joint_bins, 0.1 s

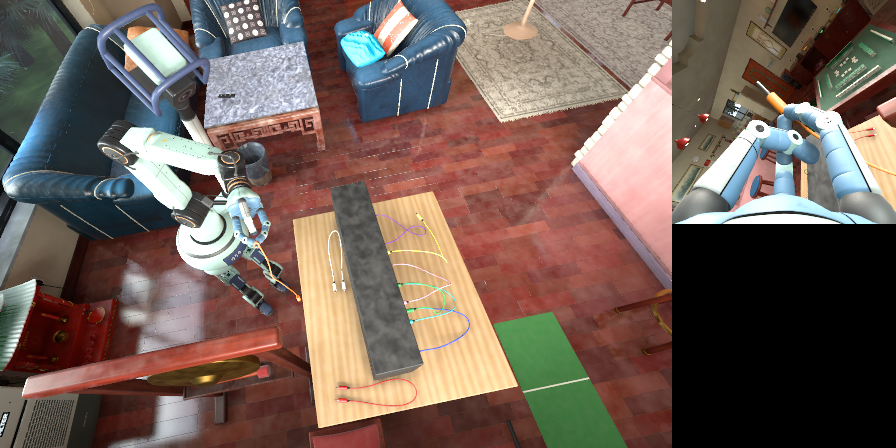R joints -17 -12 109 -100 53 -80, 518 -53 632, 82 -57 -1, -5 -7 -100, 14, tips 0 28 102, 7 4 146, -7 5 146. Torso joints 304. Base. Camera 916 -204 1254, -34 39 -86, 84 53 -9

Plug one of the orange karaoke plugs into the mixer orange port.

128 117 139 126 129 129 32 128 128 128 128 128 128 128 128 128 128 128 128 128
